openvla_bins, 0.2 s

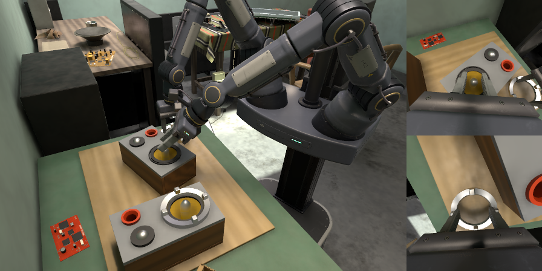R -103 -20 1007, -1 81 59, -94 20 -28, 67. L -116 21 804, -70 57 44, 3 -59 81, 34. Camera 632, 1 -81 -59

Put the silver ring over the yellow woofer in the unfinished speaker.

128 116 119 128 107 112 163 136 111 115 128 121 143 18
